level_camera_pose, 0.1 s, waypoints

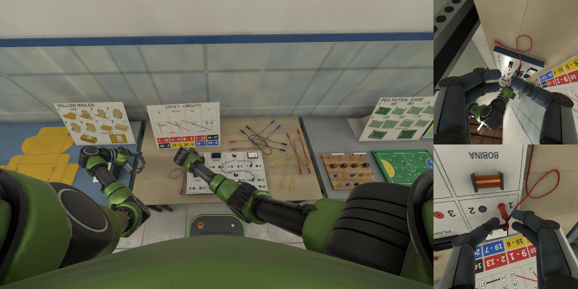R -133 922 357, -24 95 20, -97 -22 -11, 19, tips 0 -19 146, 12 18 147, -12 17 147. L -377 821 308, 73 65 -20, 1 28 96, 15, tips 0 17 130, 12 -15 131, -12 -16 131. Base. Head 0 62. Camera 1004, 0 88 47, 100 0 0
R467730339476595520403478489019t500500500i500500500m500500500 L406705327573565480501528596015t500500500i500500500m500500500 B500500500 E500500

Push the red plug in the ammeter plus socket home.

R467727339476595520403478490020i500501500 L406705327573565479502528596015m500499500
